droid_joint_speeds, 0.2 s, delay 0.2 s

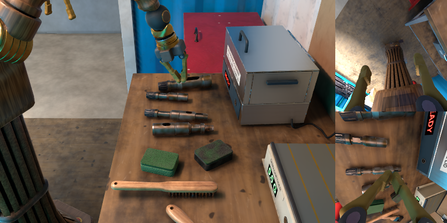R joints 145 20 -31 109 -26 -16 -22, 392 -548 1036, 11 -31 -94, 15 -93 33, 0. L joints 144 -9 42 87 -21 -61 50, 429 -34 1158, 0 0 -100, 0 -100 0, 100. Torso joints 480. Camera -424 -936 1568, 71 38 -59, 46 -89 -2

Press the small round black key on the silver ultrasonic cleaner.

[-0.88, -0.30, -0.39, -0.18, 0.20, 0.97, 0.10, 1.00, 0.00, 0.00, 0.00, 0.00, 0.00, 0.00, 0.00, 0.00, 0.000]
